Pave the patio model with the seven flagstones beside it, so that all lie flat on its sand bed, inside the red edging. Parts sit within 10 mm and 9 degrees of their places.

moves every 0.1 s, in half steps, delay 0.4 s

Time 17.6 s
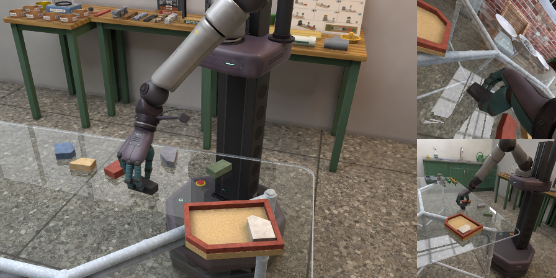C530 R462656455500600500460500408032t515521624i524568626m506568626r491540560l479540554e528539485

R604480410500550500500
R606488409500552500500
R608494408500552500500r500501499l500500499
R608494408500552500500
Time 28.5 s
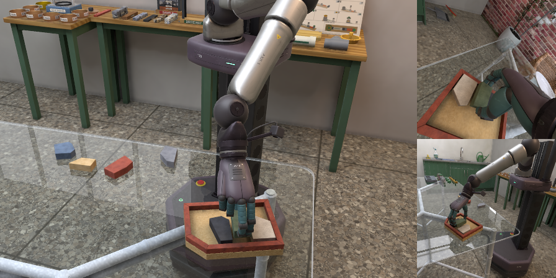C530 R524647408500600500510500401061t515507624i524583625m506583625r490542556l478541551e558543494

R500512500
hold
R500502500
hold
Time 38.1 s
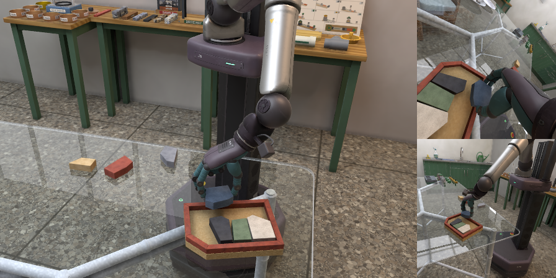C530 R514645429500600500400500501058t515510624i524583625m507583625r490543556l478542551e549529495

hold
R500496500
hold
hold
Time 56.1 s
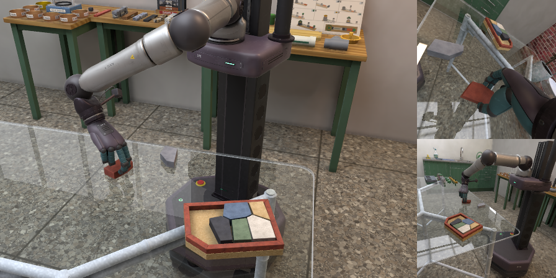C530 R441658475501600500574500433041t515518624i524574625m506574625r490540563l479539557e493564484

R563444450500526500500
R582442433500532500500
R597448422500538500500r499501498l500501499
R604458414500540500500
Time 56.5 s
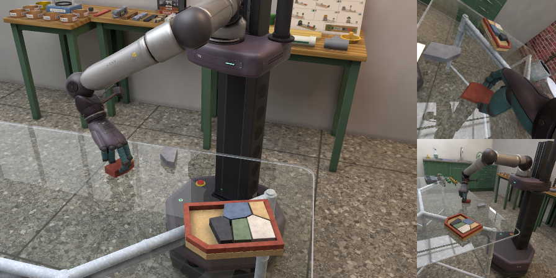C530 R443656474500600500572500431041t515517624i523573625m506573625r491540559l479539554e495562483

R608472413500542500500e628452507
R609484410500544500500r500502499l500501499
R609492410500544500500
R609494410500544500500
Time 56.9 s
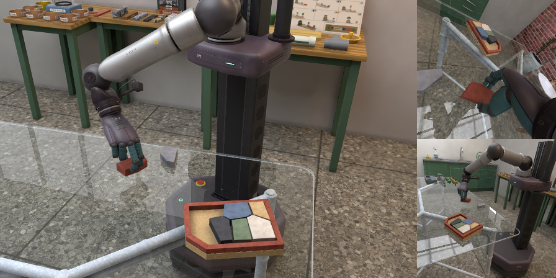C530 R455648463500600500559500419041t515518624i523574625m507573625r490541557l479540552e509553482

R609496410500544500500e611474529
R609496410498544501500e609482533
R609496410498544501500e603488535
R606496414498542501500e592492536
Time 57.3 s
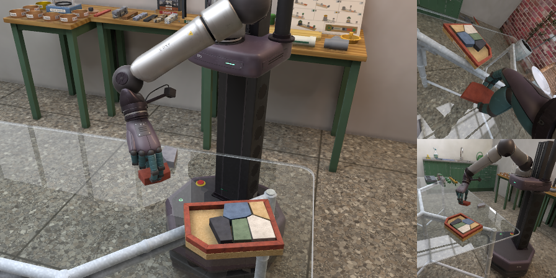C530 R472645449500600500539500408041t515518624i523574625m507573625r490542556l478541551e528546483

R595498423497538499500
R581500436498532501500
R558502453498524501500
R537502470500516500500
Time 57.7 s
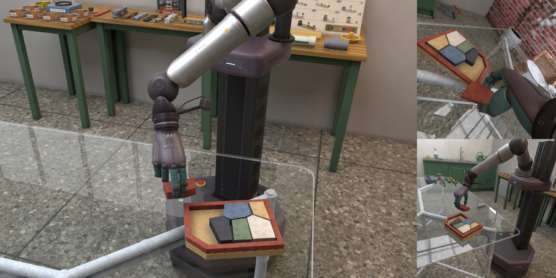C530 R489645434500600500516500401041t515518624i523574625m507573625r490543556l478541551e545543488

R520502485
hold
hold
hold
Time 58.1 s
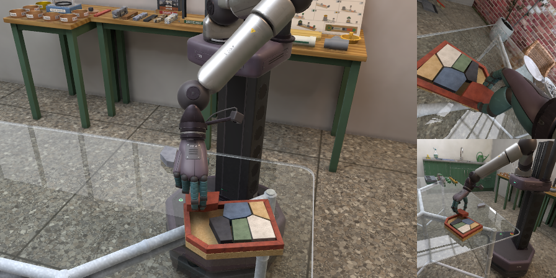C530 R501646424500600500499500400041t515518624i523574625m507573625r490543556l478541551e555542492

hold
hold
hold
R500500504
R501504506
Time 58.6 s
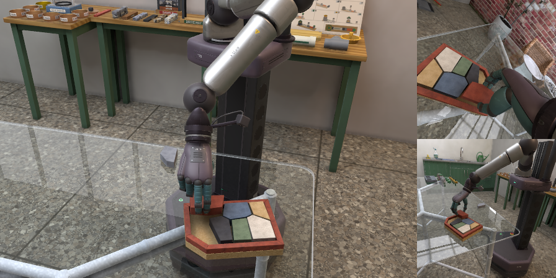C530 R502646423500600500497500400041t515518624i523574625m507573625r490543556l478541551e556542493

R501510506
R502514504
R501516502
R499516503500498500500e502520495
R499512503
R499508503
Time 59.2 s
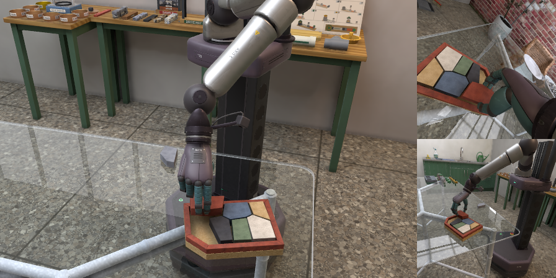C530 R503648423500600500497500400041t515518624i523574625m507573625r490543556l478541551e556542493

R501504502
hold
hold
hold
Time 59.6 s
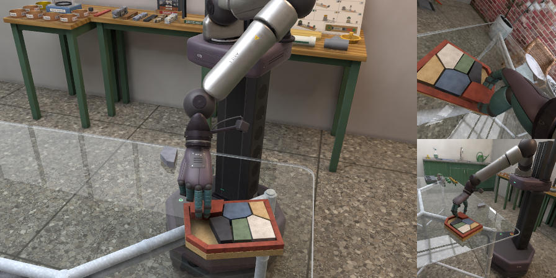C530 R503650423500600500497500400041t515518624i523574625m507573625r490543556l478541551e556545492

hold
R499500503t500509498i500496499m500496499
R499502503t500499500i500499500m500499500
Rt500498500i500502500m500502500
R499496503t500497500i500504500m500504500
R499490503t500492500i500510500m500511500r500499502l500499501
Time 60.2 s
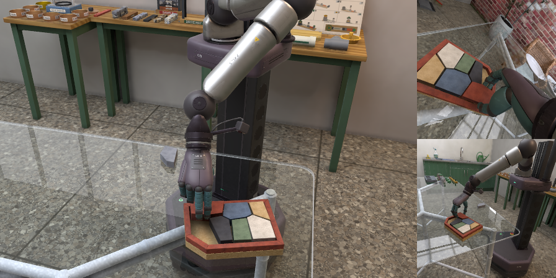C530 R503651423500600500497500400041t515517624i523574625m507573625r490543556l478541551e556546492

R500484504t500494500m500509500r500497503l501497503
R497480508498504501500r500498506l501498505
R497478512498508501500r500499504
R491482524500516500500r500500503l500500502
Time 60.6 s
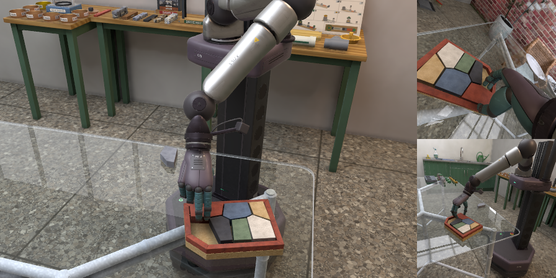C530 R503651423500600500497500400047t515514624i524577625m507577625r490543556l478541551e556546492

R488490536500524500500r500500502l500500502
R481496552500534500500r500500502e523486518
R478498564500544500500r500500502e529486522
R474498570500550500500r500500502l500500502e530486524
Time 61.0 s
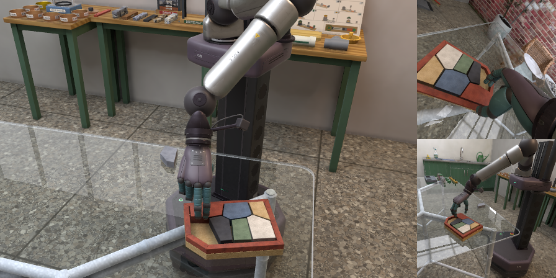C530 R502649424500600500495500400060t515509624i524584625m507584625r490540562l479539556e557544492

R474498575500552500500r500500502
R472498576500552500500
R473498578500552500500
R472498576500552500500
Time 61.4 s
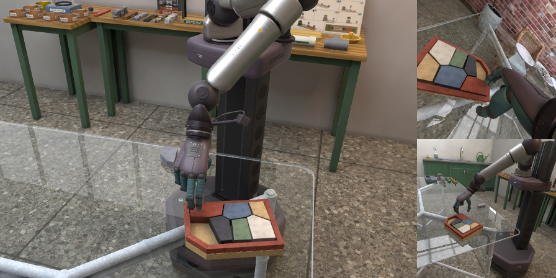C530 R500648431500600500477500403060t515509624i524584625m507584625r490540564l478539558e560541495

R473500578500554500500
R472498576500554500500
R473500578500554500500
R472498576500552500500
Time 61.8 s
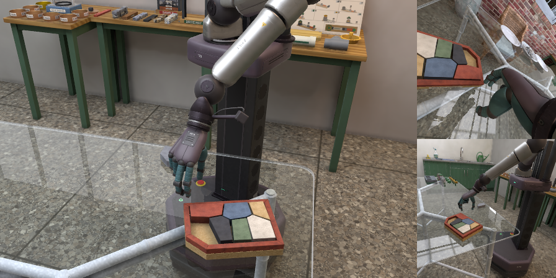C530 R495648443500600500450500413060t515509624i524584625m507584625r490540566l478539559e564538499

R472498576500552500500
R473500578502552499500
R473500578502554499500
R473500578502554499500
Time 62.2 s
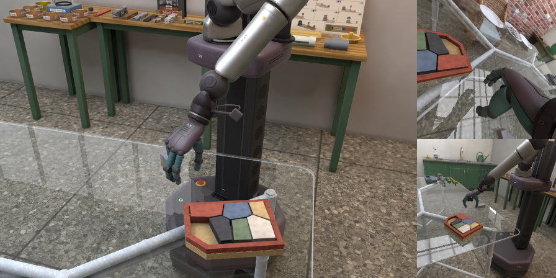C530 R491648454500600499428500431060t515509624i524584625m507584625r490540566l478539559e564534501

R472498576501554502500
R472498576501552502500
R472498576500552500500
R472500576500552500500e459474492
